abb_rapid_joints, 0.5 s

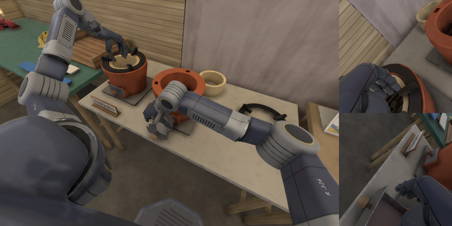R joints -19 78 -80 70 66 -65 -6, 390 251 108, 21 -14 -97, 0 99 -14, 96, tips 15 -8 124, 22 104 125, 4 103 126, -12 103 122, -28 99 105. L joints 66 87 -51 47 84 -88 -40, 539 550 266, -1 0 -100, -95 31 1, 38, tips 15 -20 124, 21 -73 125, 4 -73 125, -12 -73 122, -27 -76 109. Torso joints 465. Base. Camera 101 39 601, 56 30 -77, 47 -88 0
T_ROB_R: MoveAbsJ [-19.0,77.9,-80.0,69.7,66.3,-65.4,-6.3], vmax, fine, tool0;
T_ROB_R: g_MoveTo 96.0;
T_ROB_R: Set_thumb [15.0,-7.8,124.3];
T_ROB_R: Set_index [21.8,104.1,124.8];
T_ROB_R: Set_middle [4.4,103.4,125.7];
T_ROB_R: Set_ring [-12.0,103.5,122.1];
T_ROB_R: Set_little [-27.6,98.6,105.3];
T_ROB_L: MoveAbsJ [65.7,87.5,-51.0,46.5,84.0,-87.7,-40.0], vmax, fine, tool0;
T_ROB_L: g_MoveTo 37.9;
T_ROB_L: Set_thumb [15.0,-20.5,124.2];
T_ROB_L: Set_index [20.9,-73.3,125.2];
T_ROB_L: Set_middle [4.1,-73.5,125.2];
T_ROB_L: Set_ring [-12.4,-73.5,121.8];
T_ROB_L: Set_little [-27.3,-75.8,109.4];
Set_torso [464.9];
Set_base [0.0,0.0,0.0];

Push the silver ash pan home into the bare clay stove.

T_ROB_R: MoveAbsJ [-15.5,74.2,-82.1,87.3,51.5,-68.0,26.7], vmax, fine, tool0;
T_ROB_R: g_MoveTo 95.7;
T_ROB_R: Set_thumb [15.0,-10.4,124.2];
T_ROB_R: Set_index [20.7,104.1,124.8];
T_ROB_R: Set_ring [-12.0,104.0,122.0];
T_ROB_R: Set_little [-27.6,102.7,103.3];
T_ROB_L: MoveAbsJ [65.7,87.5,-51.0,46.4,84.0,-87.7,-40.1], vmax, fine, tool0;
T_ROB_L: g_MoveTo 38.1;
T_ROB_L: Set_thumb [15.0,-20.6,124.2];
T_ROB_L: Set_index [20.9,-73.7,125.1];
T_ROB_L: Set_middle [4.1,-73.3,125.2];
T_ROB_L: Set_ring [-12.4,-73.9,121.7];
T_ROB_L: Set_little [-27.8,-75.5,109.4];
Set_base [0.0,-0.2,0.0];
